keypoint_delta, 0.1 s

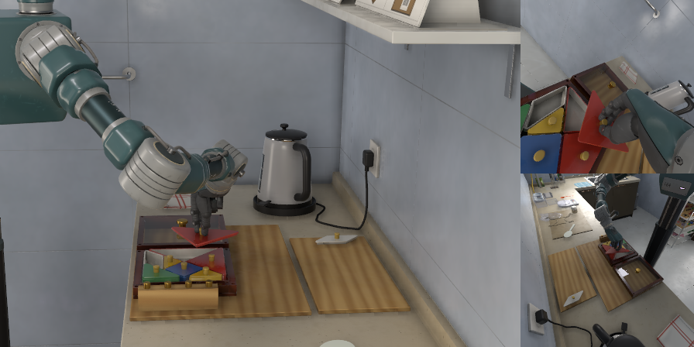R -120 635 1784, -2 100 8, -38 -8 92, 4, tips 14 36 125, 25 55 126, 6 54 125, -10 43 56, -22 41 51. Base. Camera 744, 0 27 96, 100 -2 0

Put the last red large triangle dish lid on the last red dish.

R473510507496500505493500493t503513496i497490497m500495497r500499500l501499501 B500500500
